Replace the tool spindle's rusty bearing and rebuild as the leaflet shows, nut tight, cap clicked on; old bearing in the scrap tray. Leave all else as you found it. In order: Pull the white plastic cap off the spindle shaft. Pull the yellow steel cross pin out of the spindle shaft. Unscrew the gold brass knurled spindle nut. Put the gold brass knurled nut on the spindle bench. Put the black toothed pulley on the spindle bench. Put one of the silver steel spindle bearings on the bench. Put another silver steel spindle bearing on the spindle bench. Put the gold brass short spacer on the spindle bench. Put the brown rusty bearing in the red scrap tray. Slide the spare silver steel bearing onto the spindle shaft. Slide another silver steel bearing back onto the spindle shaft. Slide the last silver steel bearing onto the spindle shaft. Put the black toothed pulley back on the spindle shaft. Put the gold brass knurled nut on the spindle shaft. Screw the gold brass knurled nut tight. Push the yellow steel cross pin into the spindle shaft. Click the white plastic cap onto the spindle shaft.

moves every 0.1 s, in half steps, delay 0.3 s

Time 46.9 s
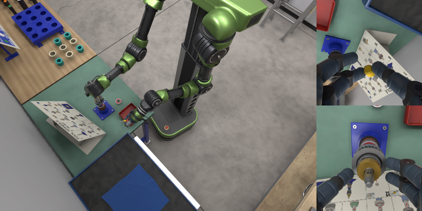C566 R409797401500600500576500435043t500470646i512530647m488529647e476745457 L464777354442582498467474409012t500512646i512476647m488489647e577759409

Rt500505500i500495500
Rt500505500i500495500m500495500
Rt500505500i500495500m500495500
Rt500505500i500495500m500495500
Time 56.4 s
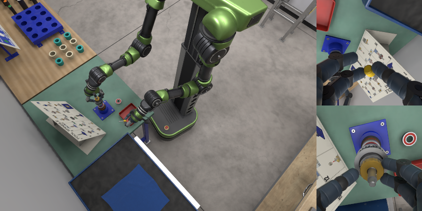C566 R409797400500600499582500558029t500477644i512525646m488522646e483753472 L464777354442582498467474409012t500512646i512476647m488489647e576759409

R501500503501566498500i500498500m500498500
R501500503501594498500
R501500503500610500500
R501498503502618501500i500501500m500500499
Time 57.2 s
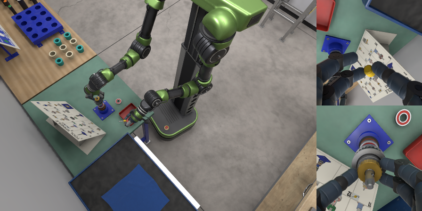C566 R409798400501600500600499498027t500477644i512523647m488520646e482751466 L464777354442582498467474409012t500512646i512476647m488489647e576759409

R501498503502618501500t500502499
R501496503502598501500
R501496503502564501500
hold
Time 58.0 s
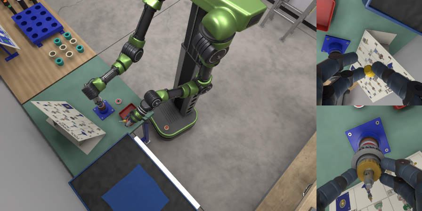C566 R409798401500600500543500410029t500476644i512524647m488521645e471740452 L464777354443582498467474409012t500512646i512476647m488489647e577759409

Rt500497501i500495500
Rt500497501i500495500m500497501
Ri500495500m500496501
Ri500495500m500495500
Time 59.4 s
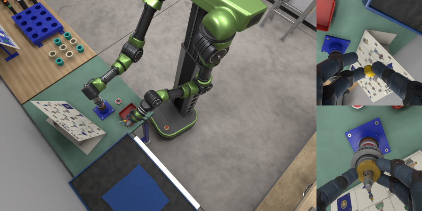C566 R410798401500600500542500409022t500477644i512517646m488515646e471740452 L464777354442582498467474409012t500512646i512476647m488489647e577759409

R499496502499374502500t500525489i500477490m500478490
R499496502499364504500
R500496500499362504500t500526488i500476489m500477489
R498496499499360504500
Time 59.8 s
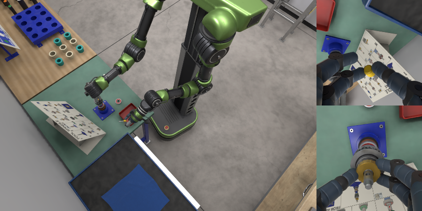C566 R410798400501600500565499424021t500478644i512517646m488515646e475744456 L464777354442582498467474409012t500512646i512476647m488489647e577759409

R498496499499362504500t500527488i500475489m500476489
R498496499499368504500t500529486i500473487m500475487
R496496499498404506500t500531484i500471486m500473486
hold
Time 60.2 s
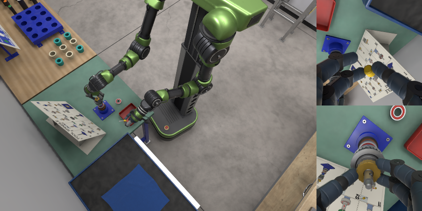C566 R410798401502600500600498499021t500478644i512517646m488515646e481751466 L464777354442582498467474409012t500512646i512476647m488489647e577759409

Rt500530485
Rm500472486
hold
hold
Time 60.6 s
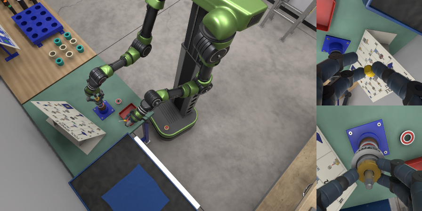C566 R410798401500600501584499555021t500478643i512517646m488515646e483753472 L464777354442582498467474409012t500512646i512476647m488489647e576759409

Rt500491500i500515500m500515500
Rt500462502i500525504m500523504
Ri500526504m500526504
Rt500462499i500526501m500526502
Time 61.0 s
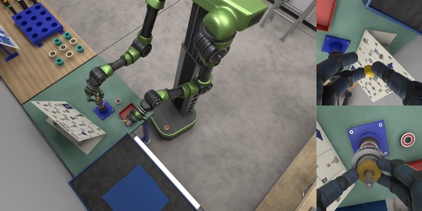C566 R410798401500600501582499557021t500478644i512517646m488516646e483753472 L464777354442582498467474409012t500512646i512476647m488489647e576759409

Rt500483498i500523498m500524499
Rt500495499i500519496m500520496
Rt500502501i500511498m500513497
Rm500506498
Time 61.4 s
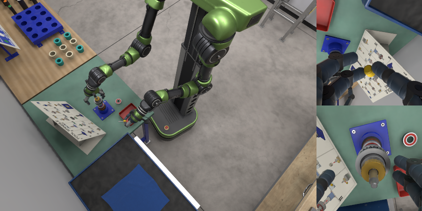C566 R409797400500600500582500557088t500440645i512545650m488543650e483753472 L464777354443582498467474409012t500512646i512476647m488489647e576759409

hold
hold
hold
Ri500499500
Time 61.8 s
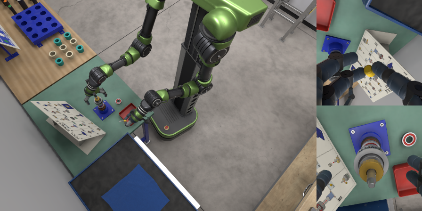C566 R409797400500600500582500557103t500439645i512560647m488559647e483753472 L464777354442582498467474409012t500512646i512476647m488489647e577759409

hold
R503498505
hold
hold
hold
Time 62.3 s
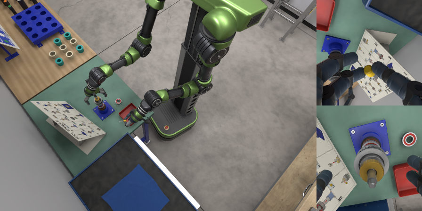C566 R409797400500600500582500557103t500439646i512559647m488559647e483753472 L464777354442582498467474409012t500512646i512476647m488489647e577759409

R513500504500516500500
R527498507500532500500
R539498509500544500500
R546498509500548500500
R543498510500550500500
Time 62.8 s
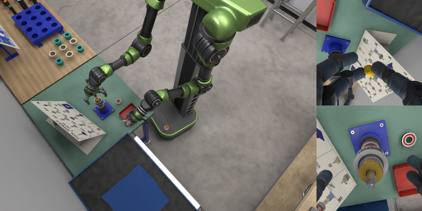C566 R410797401500600500583500555103t500439646i512559647m488559647e484753472 L464777354442582498467474409012t500512646i512476647m488489647e577759409

R544498508500548500500
R540498494500536500500
R538498479
R538498475t500501500
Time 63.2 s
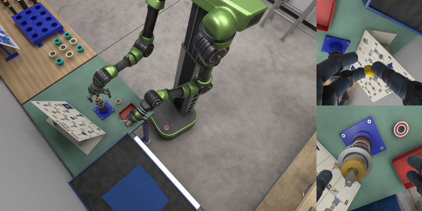C566 R415797402500600500593500536103t500439646i512559647m488559647e487755473 L464777354442582498467474409012t500512646i512476647m488489647e577759409

R542498482501502498500
R549498499t500506501
R555498518t500507501
R549500535t500508502
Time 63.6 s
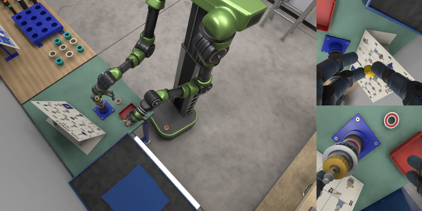C566 R422797400500600500599500517107t500435645i512559647m488559647e489755472 L464777354443582498467474409012t500512646i512476647m488489647e576759409

R532500549t500507501
R508500551
R484500548t500499500
R463500534t500497500
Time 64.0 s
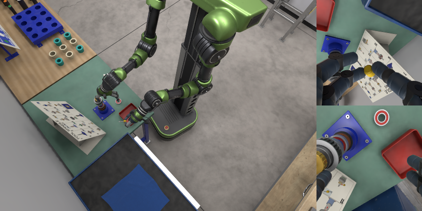C566 R429797400500600500598500518102t500440645i512559647m488559647e493756475 L464777354442582498467474409012t500512646i512476647m488489647e577759409

R449498519
R451498503
R458498486t500494499
R470498469t500492498
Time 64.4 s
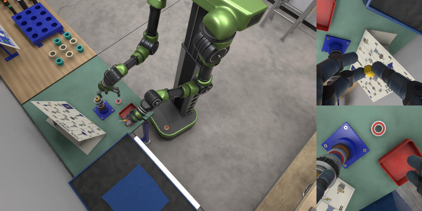C566 R429797408500600500599500517100t500442646i512559647m488559647e495758479 L464777354442582498467474409012t500512646i512476647m488489647e576759409

R483496456t500490498
R499496445t500491498
R516496444
R531498457
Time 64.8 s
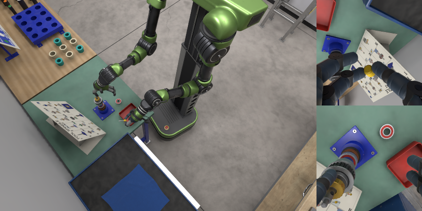C566 R422797408501600501599499516098t500444646i512559647m488559647e491756477 L464777355442582498467474409012t500512646i512476647m488489647e576759409

R540496475t500503501
R549496499t500505501
R551498519t500505501
R543500535t500506501
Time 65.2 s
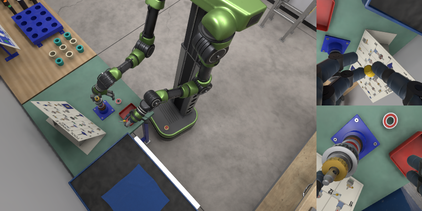C566 R422797400501600500599499517109t500433644i512559647m488559647e489755472 L464777354443582498467474409012t500512646i512476647m488489647e576759409

R531500548t500507501
R508502553t500506501
R486500550t500503501
R463500534t500500501
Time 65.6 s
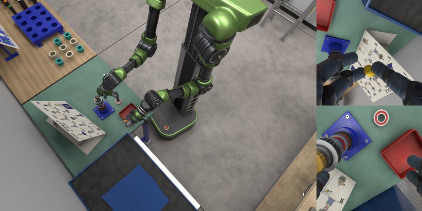C566 R430797400500600500598500518105t500437645i512559647m488559647e493756474 L464777354442582498467474409012t500512646i512476647m488489647e577759409

R449498519t500498500
R451498503
R458496486t500494499
R470498469t500492499
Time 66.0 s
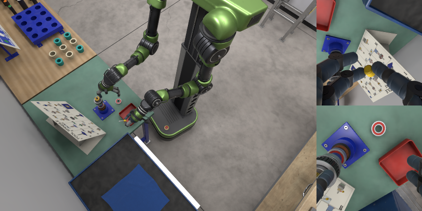C566 R429797408500600500598500517100t500442646i512559647m488559647e495758479 L464777354442582498467474409012t500512646i512476647m488489647e576759409

R483496456t500491498
R501496446t500492498
R517496447
R531496457t500502500
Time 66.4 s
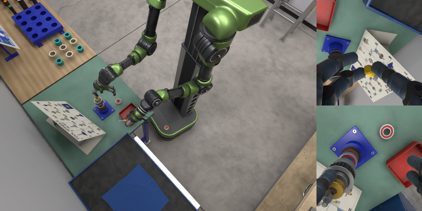C566 R422797408501600501599499516099t500443646i512559647m488559647e491756476 L464777355442582498467474409012t500512646i512476647m488489647e576759409

R540496475t500504501
R549498497t500506502
R551498519t500506502
R543500535t500507502
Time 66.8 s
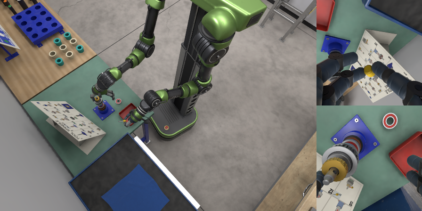C566 R422797400501600500599499517109t500433644i512559647m488559647e489755472 L464777354443582498467474409012t500512646i512476647m488489647e576759409

R531500548t500507502
R508502553t500506501
R486500548t500502500
R463500534t500499500
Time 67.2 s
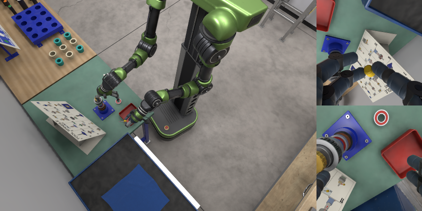C566 R429796400500600500598500518105t500437645i512559647m488559647e493756474 L464777354442582498467474409012t500512646i512476647m488489647e577759409

R451498520
R451498503
R458498486t500494499
R470498469t500492498
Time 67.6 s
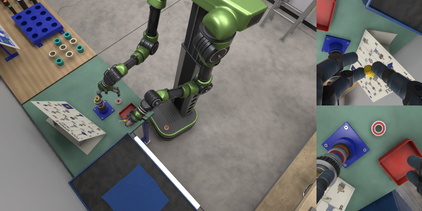C566 R429796408500600500598500517100t500442646i512559647m488559647e495758479 L464777354442582498467474409012t500512646i512476647m488489647e576759409

R483496456t500491498
R499496445t500492498
R516496444t500497499
R531496457t500501500
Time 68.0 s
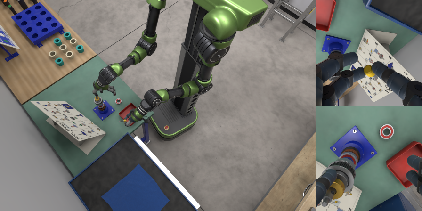C566 R422797409501600501599499516096t500446647i512559647m488559647e491756476 L464777355442582498467474409012t500512646i512476647m488489647e576759409

R542496476t500504501
R549496497t500505501
R551498519t500505501
R543500535t500507501
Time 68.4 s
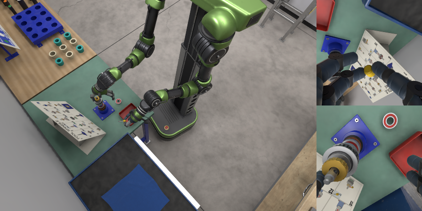C566 R422797400501600500599499517108t500434644i512559647m488559647e489755471 L464777354443582498467474409012t500512646i512476647m488489647e576759409

R531500548t500507501
R508502553t500506501
R486500548t500502501
R463498534t500499501
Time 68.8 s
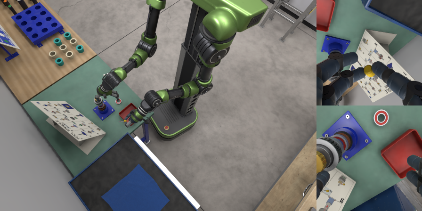C566 R430796400500600500598500518105t500437645i512559647m488559647e493756474 L464777354442582498467474409012t500512646i512476647m488489647e577759409

R449498519t500498500
R451498503
R458498486t500494499
R470498469t500492499
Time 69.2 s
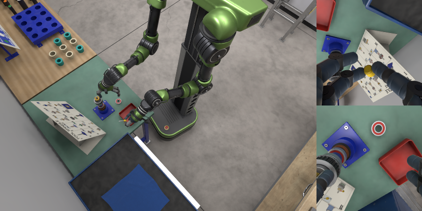C566 R429796408500600500598500517100t500442646i512559647m488559647e495758479 L464777354442582498467474409012t500512646i512476647m488489647e576759409

R478498457t500491498
R478498457t500492498
R477496467
R484496484
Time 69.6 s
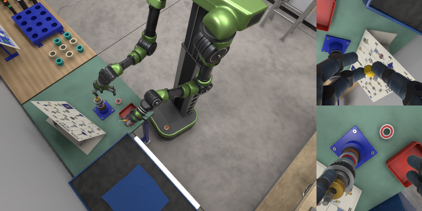C566 R422796408501600501599499516098t500444646i512559647m488559647e491756476 L464777355442582498467474409012t500512646i512476647m488489647e576759409

R491496495t500503501
Rt500504501
R499498504
hold
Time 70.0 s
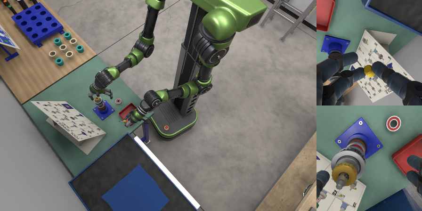C566 R418796402501600500599499517106t500436644i512559647m488559647e488754472 L464777354443582498467474409012t500512646i512476647m488489647e576759409

hold
hold
hold
R502498501
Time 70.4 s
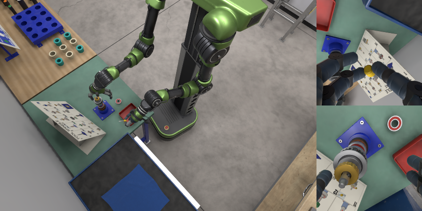C566 R417796402500600500599500517103t500439645i512559647m488559647e487754472 L464777354442582498467474409012t500512646i512476647m488489647e577759409

hold
hold
R520498490
R540498480
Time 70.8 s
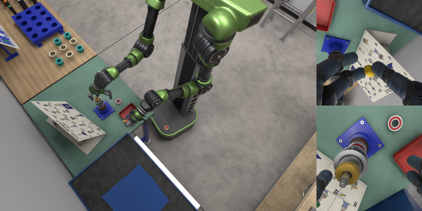C566 R417796402500600500599500517103t500439645i512559647m488559647e487754472 L464777354442582498467474409012t500512646i512476647m488489647e577759409

R550498476
R550498483
R553500498
R553500517t500504501
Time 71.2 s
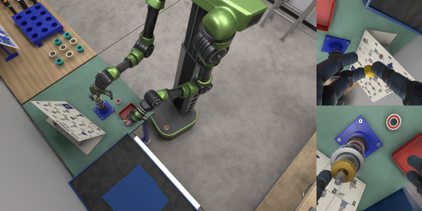C566 R419796401500600500599500517103t500439645i512559647m488559647e488754471 L464777354443582498467474409012t500512646i512476647m488489647e577759409

R547500536
R531498548t500504501
R508498551
R485498546t500501500
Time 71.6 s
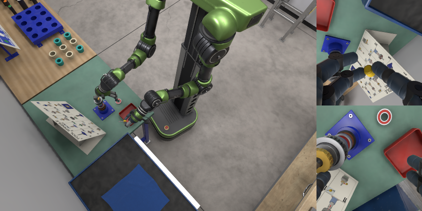C566 R426796398500600500598500518105t500437645i512559647m488559647e492755473 L464777354443582498467474409012t500512646i512476647m488489647e577759409

R463500534t500499500
R449500521
R450500505t500496499
R456500488t500491499
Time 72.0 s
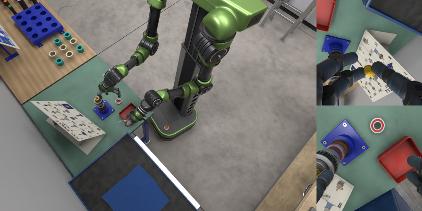C566 R430796406500600500598500517101t500441646i512559647m488559647e495757478 L464777354442582498467474409012t500512646i512476647m488489647e576759409

R468500469t500489498
R480498453t500488498
R500498443t500490498
R516496444t500497499
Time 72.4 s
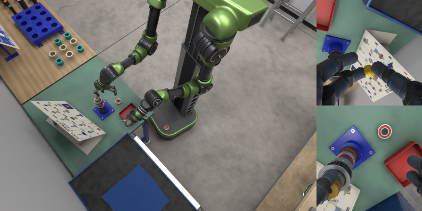C566 R423796409500600501599499516095t500447647i512559647m488559647e492757477 L464777355442582498467474409012t500512646i512476647m488489647e576759409

R532496460t500501500
R538496479t500503500
R546496500t500505501
R549498518t500505501
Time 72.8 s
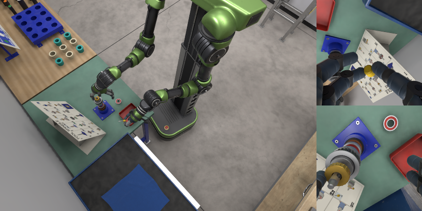C566 R421796401501600500599499516109t500433644i512559647m488559647e489755472 L463777354443582498467474409012t500512646i512476647m488489647e576759409

R541500535t500505502
R529500545t500506502
R507500551500502500500t500504501
R486500548
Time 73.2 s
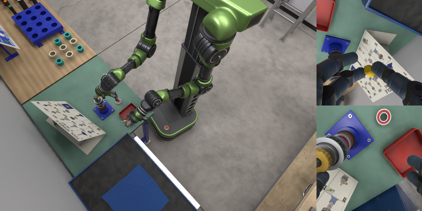C566 R428796399500600500598500518106t500436644i512559647m488559647e492755473 L464777354442582498467474409012t500512646i512476647m488489647e577759409

R463498536t500500499
R451498522t500498500
R450498505t500496499
R456500486t500492499
